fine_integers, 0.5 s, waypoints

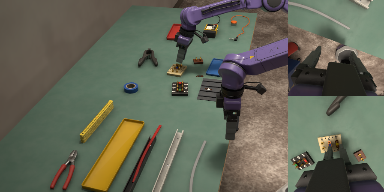R 724 -220 58, 21 -2 -98, -25 -97 -3, 24. L 540 340 111, 0 0 -100, 0 -100 0, 94. Camera 644 1345 880, 14 -83 -55, -99 -13 -5
72382,-22043,5787,-30913,3968,-3366,2433,53977,33953,11100,-31416,-1,4,9400

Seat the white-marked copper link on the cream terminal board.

67505,-15623,5787,-30433,-5441,-2038,3894,54035,33995,11017,-31415,4,11,9400
